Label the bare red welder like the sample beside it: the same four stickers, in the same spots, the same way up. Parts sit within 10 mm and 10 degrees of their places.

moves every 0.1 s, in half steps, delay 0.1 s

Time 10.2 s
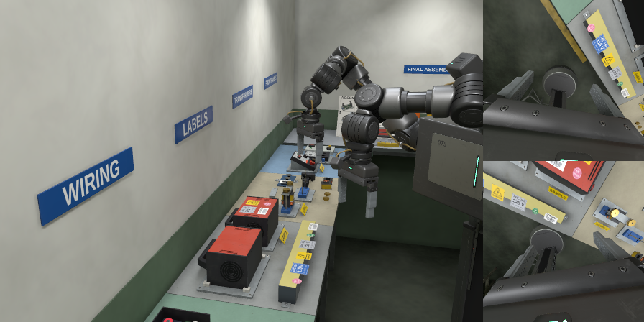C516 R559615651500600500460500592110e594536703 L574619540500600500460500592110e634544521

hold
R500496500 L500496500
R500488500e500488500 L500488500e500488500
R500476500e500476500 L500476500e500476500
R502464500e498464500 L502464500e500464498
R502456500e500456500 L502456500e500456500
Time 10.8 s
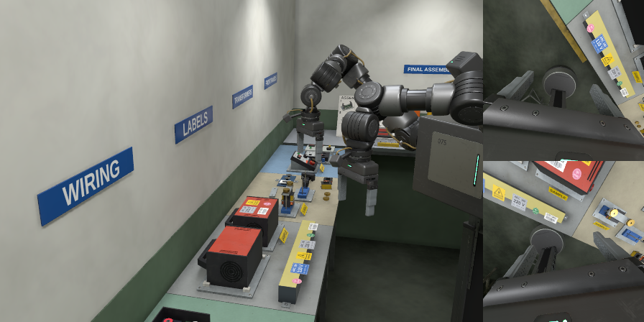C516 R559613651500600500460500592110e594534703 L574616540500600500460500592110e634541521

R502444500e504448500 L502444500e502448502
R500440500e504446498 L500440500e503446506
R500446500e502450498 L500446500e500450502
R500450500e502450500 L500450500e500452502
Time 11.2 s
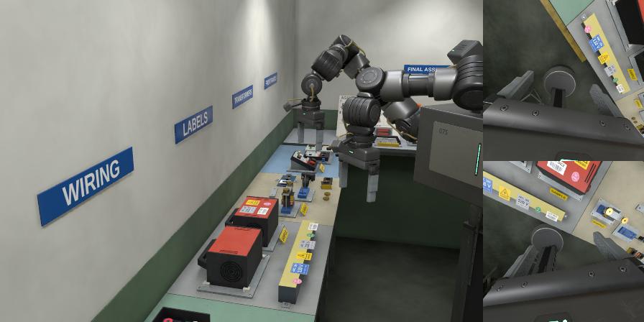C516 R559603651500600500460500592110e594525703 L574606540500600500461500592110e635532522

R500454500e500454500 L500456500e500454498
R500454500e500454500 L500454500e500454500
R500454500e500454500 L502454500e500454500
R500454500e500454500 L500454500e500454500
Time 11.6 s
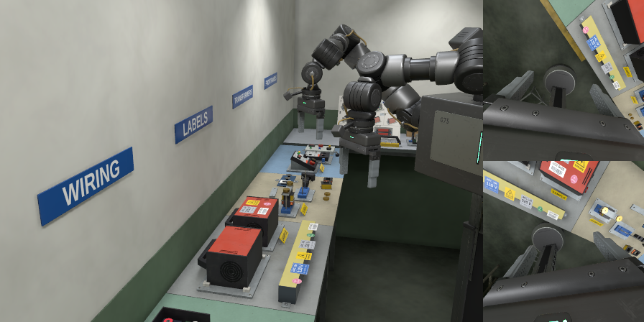C516 R559594651500600500460500592110e595515703 L574597540500600500461500592110e635523522

R502454500e500454500 L500454500e500454500
R502454500e500454500 L500454500e500454500
R500452500e500454500 L500452500e500454500
R500454500e500454500 L502454500e500454500
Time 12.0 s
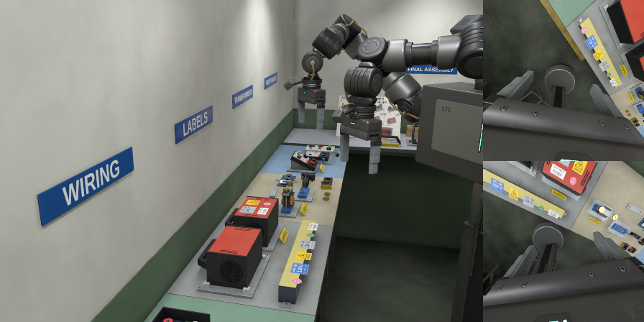C516 R559585651500600500460500592110e595506703 L574588540500600500460500592110e635514522

R500456500e498456500 L502456500e500456498
R502456500e500454500 L500454500e500454498
R502454500e500454500 L500454500e500454500
R500454500e500454500 L500454500e500454500
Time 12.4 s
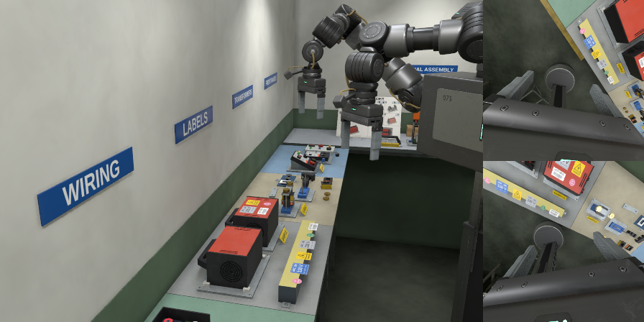C516 R559576651500600500460500592110e594498703 L574579540500600500460500592110e635505522

R500454500e498456500 L502456500e500456498
R500460500e496458500 L500462500e498458496
R500470498e494464503 L500470498e497464494
R500484498e496478500 L500484498e498478496
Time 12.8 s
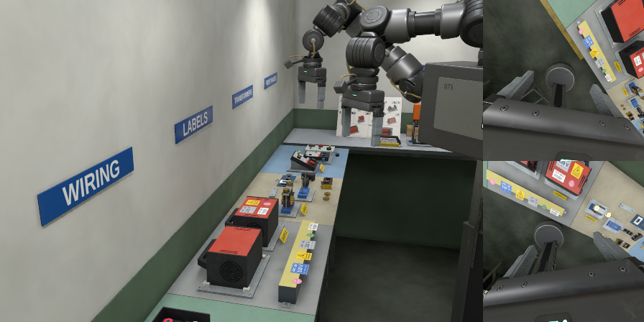C516 R559567652500600500460500592110e594489703 L574571540500600500460500592110e635496522

hold
hold
hold
hold
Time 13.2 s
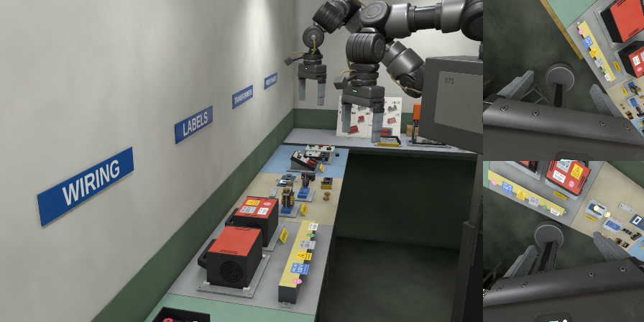C516 R559565651500600500460500592110e594486703 L574569540500600500460500592110e634494521

hold
B501500497
B505500487
B510500472
R496502504 L496500502 B515499457
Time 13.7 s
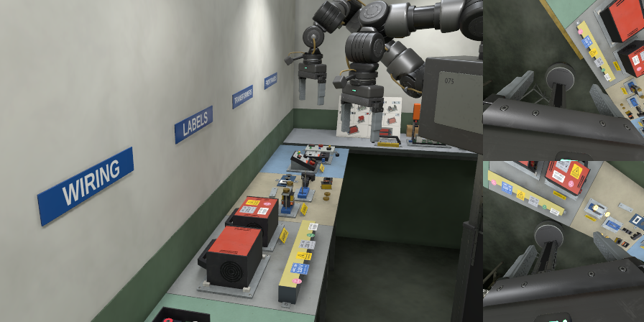C516 R559565653500600500462500592110e594486704 L573569541500600500462500592110e633494522

R495502507 L493500507 B519499444
L493500509 B523499435
R499502506 B526498429
B527498423
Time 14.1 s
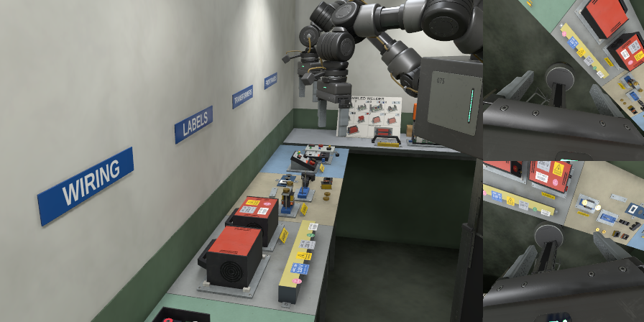C516 R559565670500600500476500597110e602486716 L556569558500600500476500597110e613494530

B527498422
B527498426
B525498431
R502498500 B522499438
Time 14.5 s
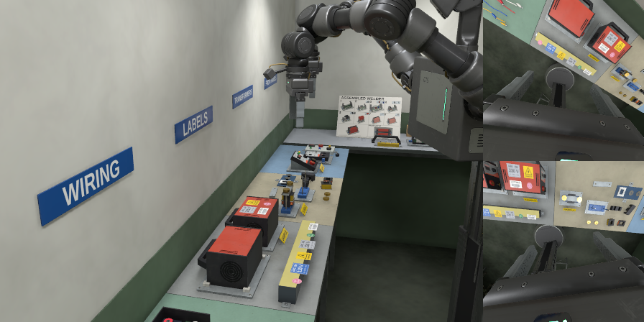C516 R564565696500600500497500600110e616486731 L536569588500600500497500600110e586494548

B517499451
B513499463
R503496494 B508500476
L505498493
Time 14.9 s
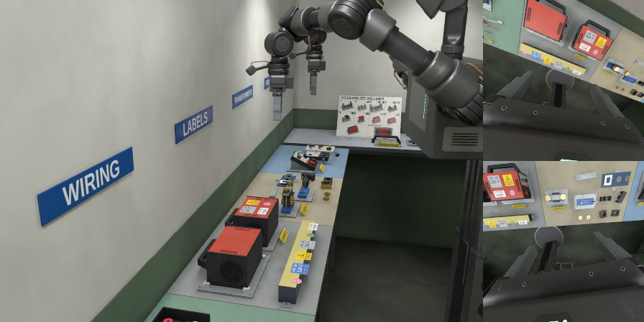C516 R570566714500600499513501599110e627486740 L526569610500600500513500599110e570494563

R499496492 L503498492
hold
R500498496
hold
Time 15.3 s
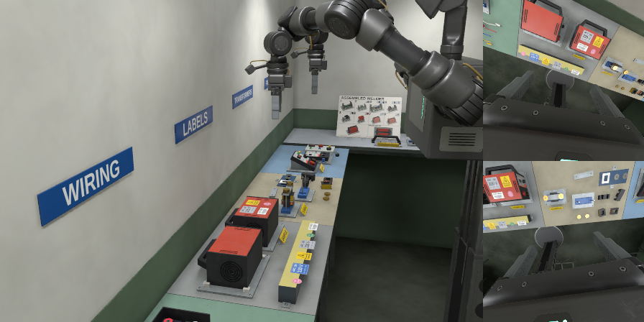C516 R571565714500600500514500599110e628486740 L526568612500600500514500599110e568494564

hold
hold
L500504500
L500512502504502498500
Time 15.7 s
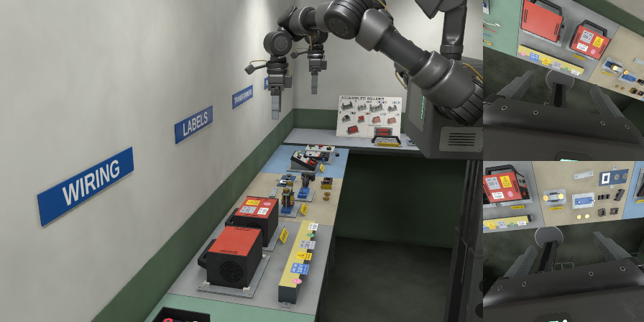C516 R571565715500600500514500599110e628486740 L526569612500600500514500599110e568494564

L501524506508506497500
L499536512510510495500
L500550518513512493500
L501560526517512492500
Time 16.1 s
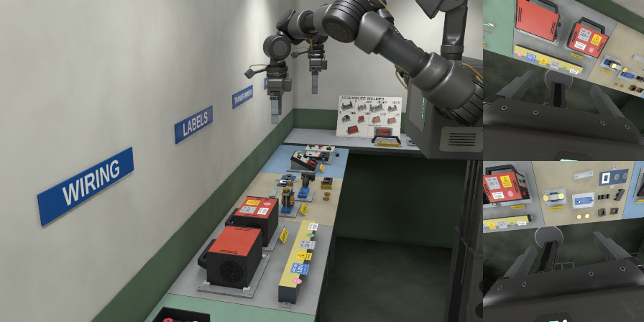C516 R571565714500600500514500599110e628486740 L526573613502600504518496598110e566497562

L505570530521512492500
L509576533525514491500
L514580537531514489500
L518584542535512488500
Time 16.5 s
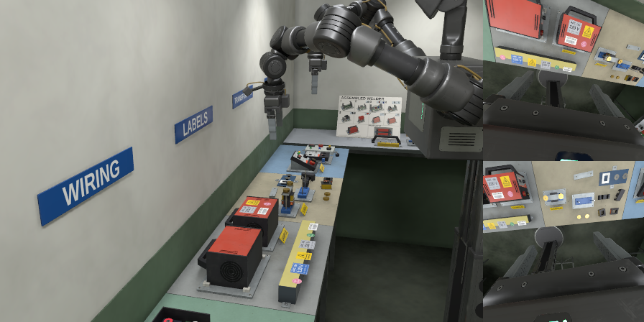C516 R571565715500600500514500599110e628486740 L527586619508598516525482595110e559507557

L521584546539510490500
L525580550543506490500
L525574550547500489500
L527568548551496491500
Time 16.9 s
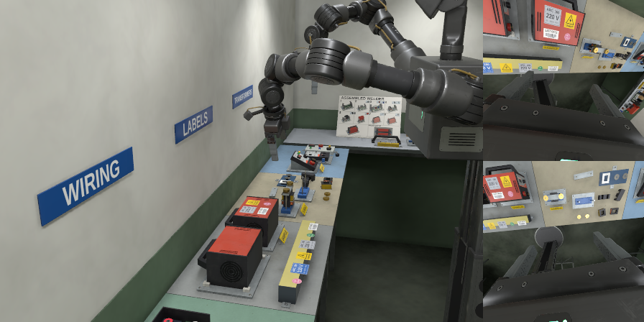C516 R571565715500600500514500599110e628486740 L531601628517591539530458586110e552525547

L524558542553490491500
L519548532553482491500
L510538521554474493500
L501532508552468493500
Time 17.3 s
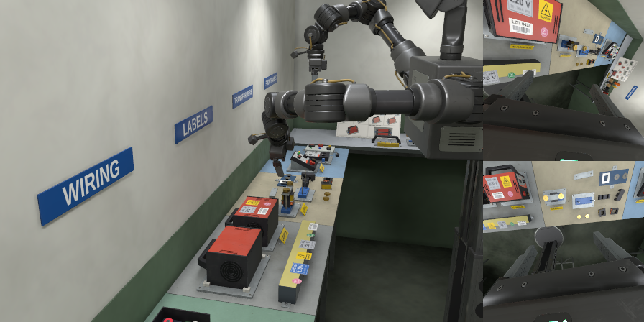C516 R571565715500600500514500599110e628486740 L535613636520571567521430568110e550549534

L493528491550462493500
L483528470546456493500e561626409
L477530448540452494500e575622408
L473536428534448497500
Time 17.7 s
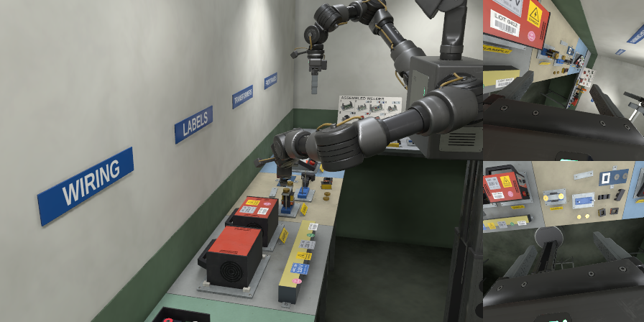C516 R571565715500600500514500599110e628486740 L534619635503545589504411545110e558573517

L475542408526444495500
L477548392520442496500
L482550377514442495500e602562417
L489552368508444495500e605550421
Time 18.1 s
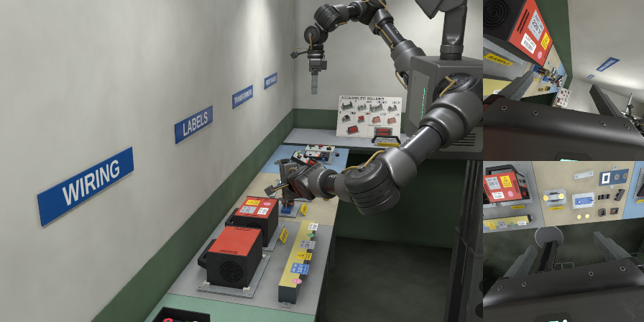C516 R571565714500600500514500599110e628486740 L529627619471529591488404526110e575591499

L496552360501444494500e603534425
L504548355497446494500e598520432
L510544354495450492500e594508436
L518540356493452493500
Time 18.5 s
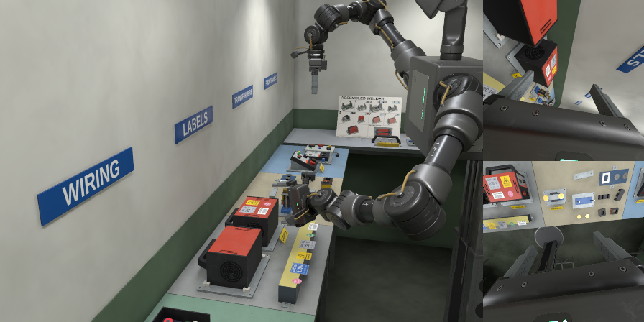C516 R571565714500600500514500599110e628486740 L527637592441529575476405517110e594598485

L522534363491456493500
L527530371489460493500
L530524380489464493500e564480461
L529518391489466493500e557480466
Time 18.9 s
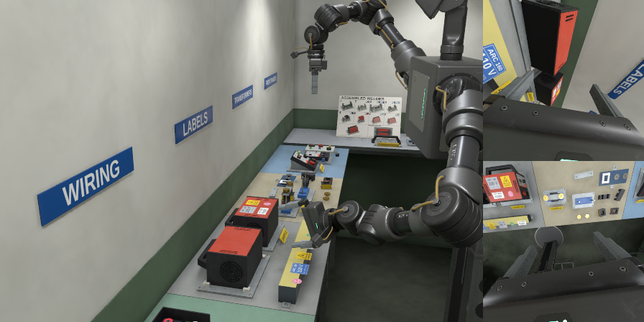C516 R571565714500600500514500599110e628486740 L532644565423536553466407514110e610596474

L530514402489470493500e549480471
L528510415491474493500e538478476
L525506429491480493500e530478479
L522506441493484495500
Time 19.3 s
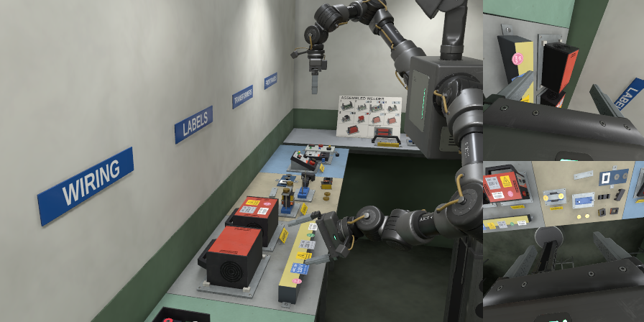C516 R571565714500600500514500599110e628486740 L537647545416543534459410513110e620591468

L518504456494486497500
L513502467496490498500
L508500481498494498500
hold
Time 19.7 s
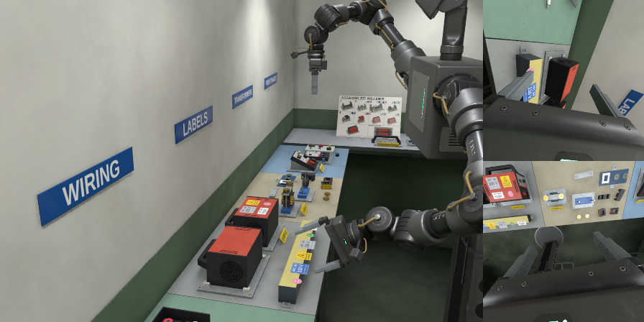C516 R571565714500600500514500599110e628486740 L541647535415546524455411512110e623588465

hold
hold
L505522512501500506460
L510544521501500510460
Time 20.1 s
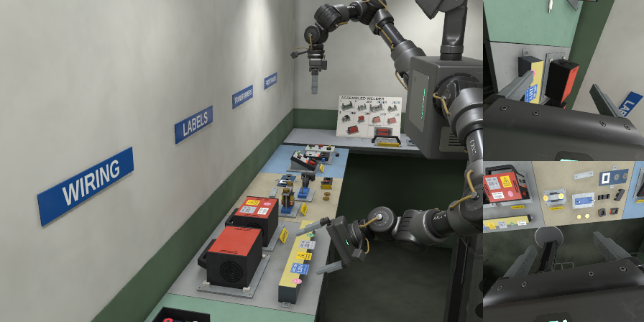C516 R571565715500600500514500599110e628486740 L541647534415547523455412512110e624588465

L513568531503500514460
L511578533503500514500
L507588533503498514500
L503586528503498512460
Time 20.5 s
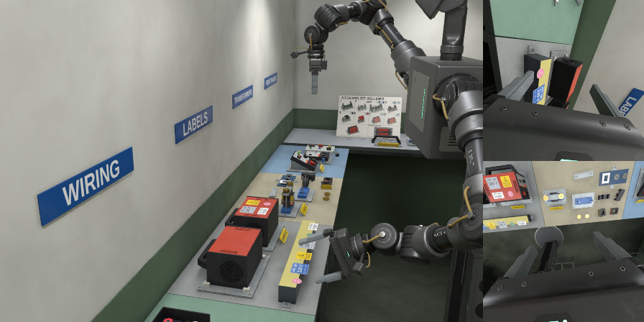C516 R571565714500600500514500599110e628486740 L543659539411540524462408511103e627601472

L496570520503500508460
L493552511500500504460
L494528505500500500460
L498512500500500500472
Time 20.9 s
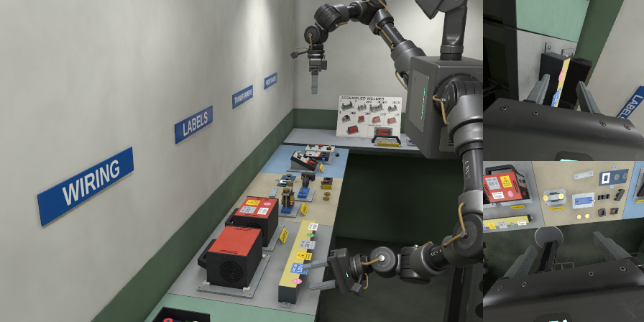C516 R571565715500600500514500599110e628486740 L543673543409534524467406509046e630614481

L500500500
hold
hold
L488502503500498498500
L478504504
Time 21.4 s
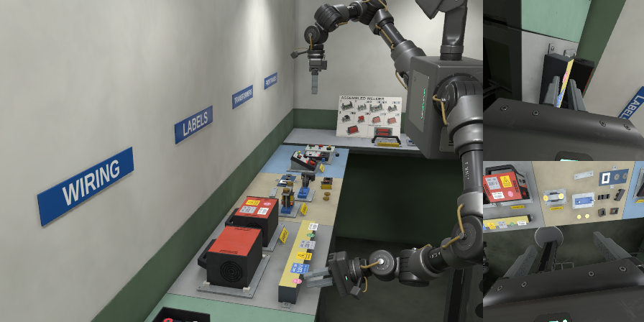C516 R571565715500600500514500599110e628486740 L543674543409534524467406509018e630615482

L475504507
L480504504
hold
hold
